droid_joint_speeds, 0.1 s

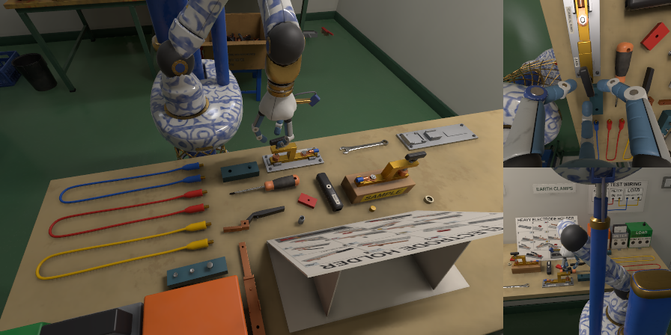R joints -102 39 -85 116 43 67 34, 359 237 116, 0 0 -100, 82 -58 0, 37, tips 0 -27 147, 22 13 147, -23 14 146. Torso joints 449. Base. Camera 812 68 583, -61 14 -78, 22 98 1

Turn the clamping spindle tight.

[0.25, -0.51, 0.50, -0.15, -0.58, -0.21, -1.76, 0.74, 0.000, 0.000, 0.000, 0.000, 0.000, 0.000, 0.000, 0.000, 0.000, -0.002, 0.000, 0.000, 0.00]
